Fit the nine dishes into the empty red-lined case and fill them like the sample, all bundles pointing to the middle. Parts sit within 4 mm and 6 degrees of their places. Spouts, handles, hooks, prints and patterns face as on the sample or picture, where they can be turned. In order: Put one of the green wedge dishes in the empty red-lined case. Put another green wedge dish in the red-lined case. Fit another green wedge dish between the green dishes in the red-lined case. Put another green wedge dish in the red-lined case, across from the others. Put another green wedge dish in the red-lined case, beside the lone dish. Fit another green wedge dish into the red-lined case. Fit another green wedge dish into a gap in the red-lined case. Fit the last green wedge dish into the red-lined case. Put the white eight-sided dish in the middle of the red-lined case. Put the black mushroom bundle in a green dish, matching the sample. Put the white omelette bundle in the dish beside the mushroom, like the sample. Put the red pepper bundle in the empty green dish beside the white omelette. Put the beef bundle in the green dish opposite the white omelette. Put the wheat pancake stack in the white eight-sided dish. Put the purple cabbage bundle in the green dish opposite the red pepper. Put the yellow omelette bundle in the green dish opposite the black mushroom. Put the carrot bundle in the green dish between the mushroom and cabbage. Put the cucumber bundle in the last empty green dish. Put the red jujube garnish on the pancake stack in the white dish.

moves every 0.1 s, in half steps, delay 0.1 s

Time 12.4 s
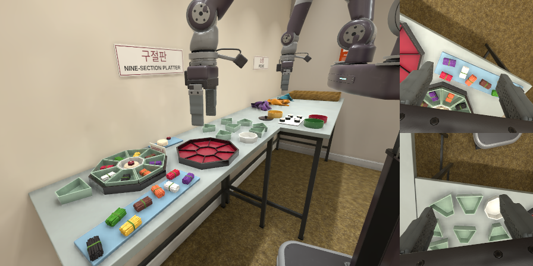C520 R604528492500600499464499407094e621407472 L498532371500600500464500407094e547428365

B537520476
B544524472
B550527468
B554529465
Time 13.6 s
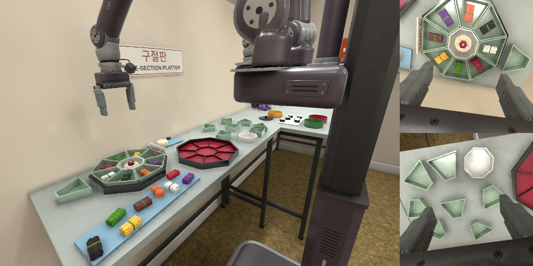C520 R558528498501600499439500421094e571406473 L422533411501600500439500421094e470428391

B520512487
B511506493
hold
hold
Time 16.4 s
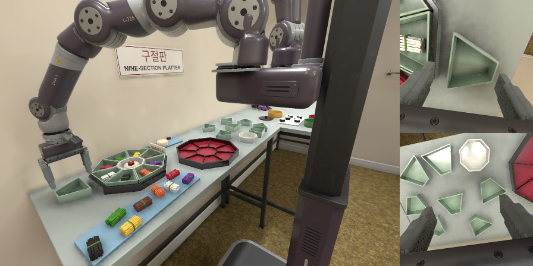C520 R555528499500600499437500422094e567407474 L393582375501600500438501421090e443476373

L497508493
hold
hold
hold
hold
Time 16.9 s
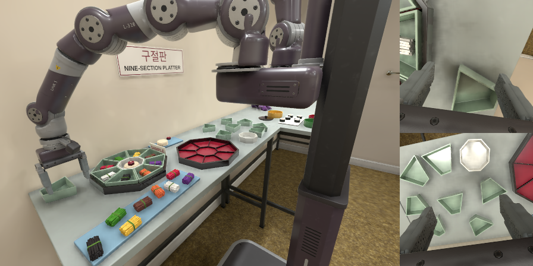C520 R555528499500600499437500422094e567407474 L392583374500600500438500421090e443478372

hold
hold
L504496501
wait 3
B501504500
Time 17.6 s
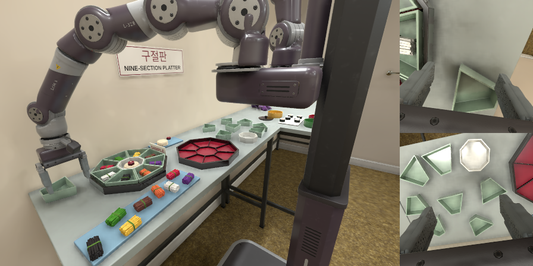C520 R555528499500600499437500422094e567407474 L392583374500600500438500421090e443477372

B502516500
B504528500
B504532499
B503525500
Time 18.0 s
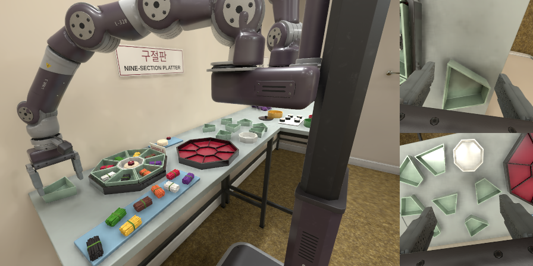C520 R548528492500600499437499422094e559407467 L385583368500600500438500421090e435477365

B502512500
L509490506
hold
hold
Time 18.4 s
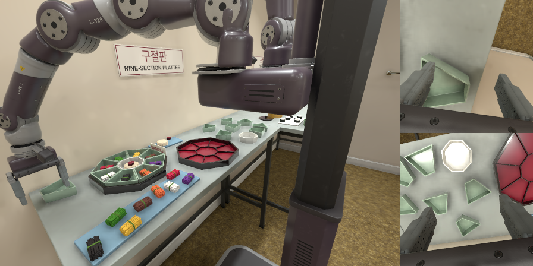C520 R546528491500600499437499422094e557407466 L383582366500600500438500421090e433476364

hold
hold
hold
hold
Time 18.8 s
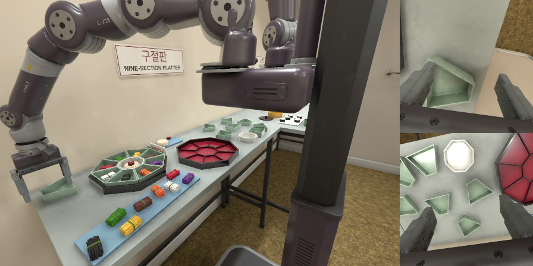C520 R545528490501600499437500422094e557407465 L382583365500600500438500421090e433477363

hold
hold
L502496508
L496496513
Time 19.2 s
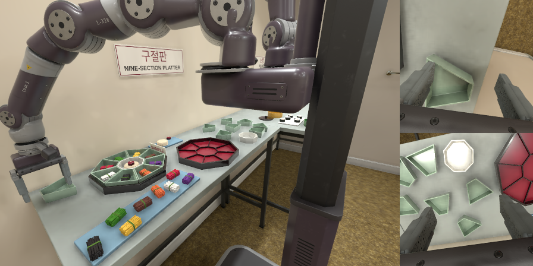C520 R546528490500600499437499422094e557407465 L383583366500600500438500421090e433477364

L491496526
L487496537
L487496537
L490496534500502500500
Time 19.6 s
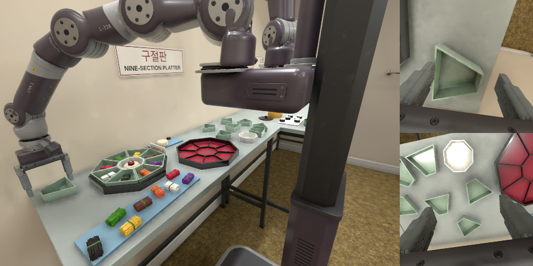C520 R545528490501600499437500422094e557407465 L379582373500600500438500421090e433481368

L494498524
L496498513
L499498506
hold
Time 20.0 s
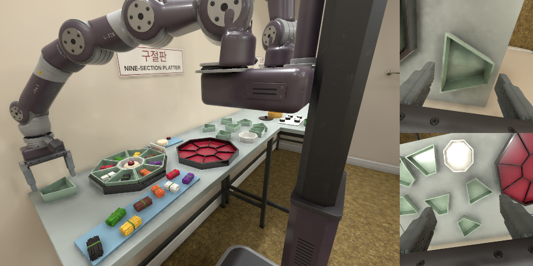C520 R546528490500600499437500422094e557407465 L378582377500600500438500422090e434484370

hold
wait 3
L504498497
hold
hold
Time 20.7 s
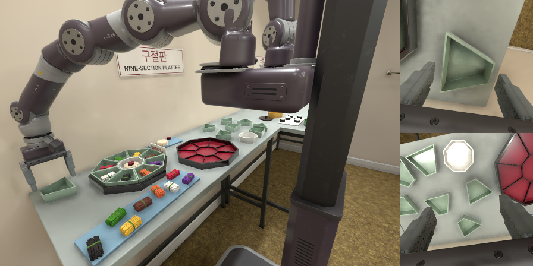C520 R545528490500600499437500422094e557407465 L378582377500600500438500422090e434483370

hold
L502508498
L503520495500498500500
L504526497
L502522500
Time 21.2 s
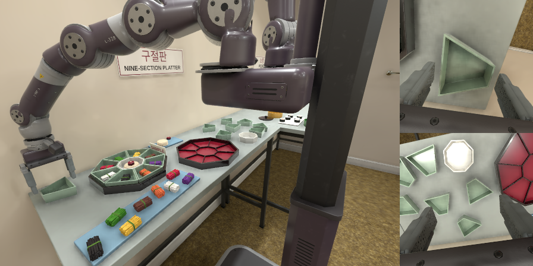C520 R546528490500600499437500422094e557407465 L378585376501600500438500421090e434488369

L502512500
L502502500
hold
hold
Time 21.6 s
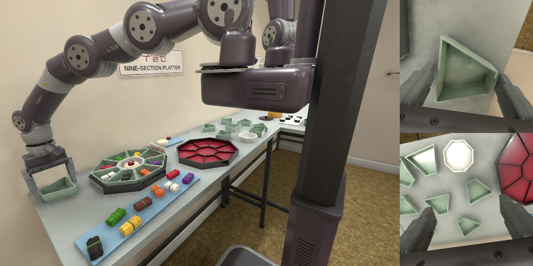C520 R545528490500600499437500422094e557407465 L378588376500600500438500421090e435491369

L502498500500500502485
hold
L504498499500500500500
hold
L502490500500500500494
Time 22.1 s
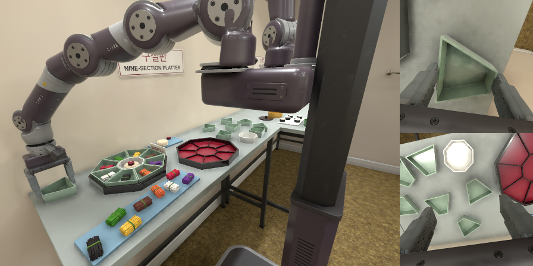C520 R546528490500600499437500422094e557407465 L378588376500600500438500421080e434490369

L502474500
L504460501
L509452502500504500500
L526450509500512500500
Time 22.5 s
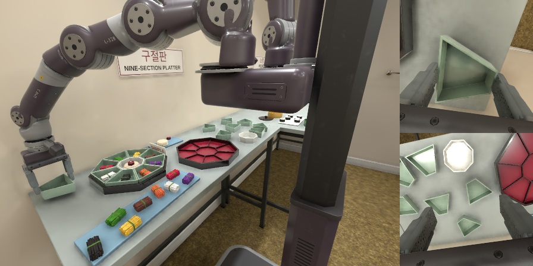C520 R545528490501600499437500422094e557407465 L379583376500600500438500421080e433481370

L550452519500524500500
L577460528500536498500
L599468536500548498500
L612478539500554498500
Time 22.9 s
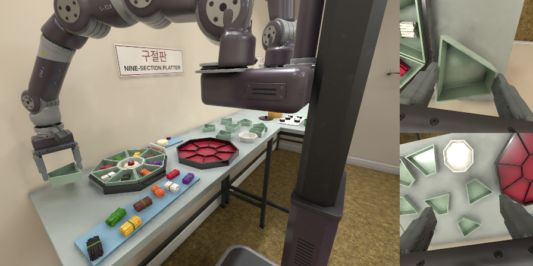C520 R545528490501600499437500422094e557407465 L391574381499600500423499437080e436460374

L616488543500556498500
L616496543500558498500
L614498541500558498500
L614498541502556498500
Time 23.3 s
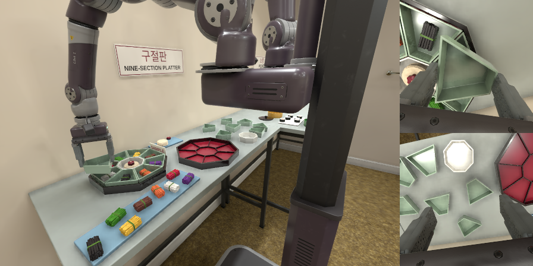C520 R546528490501600499437500422094e557407465 L416572390499600499403499475080e444449383

L614498541502556498500
L614500541500556498500
L614500543500558498500
Re500500498 L616500543500558498500e546492568
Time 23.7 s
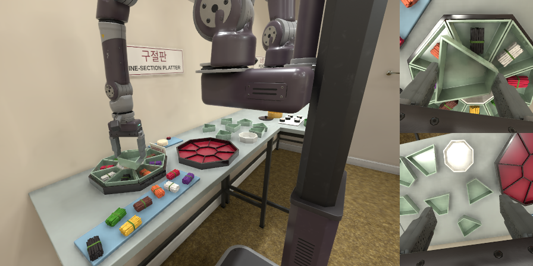C520 R546528490501600499437500422094e557407465 L440572400500600500402500517080e453445395

L616500541500556500500e553496571
L614500539500556500500e565500573
L614500541500556498500e575502571
L616502541500558498500e587506571
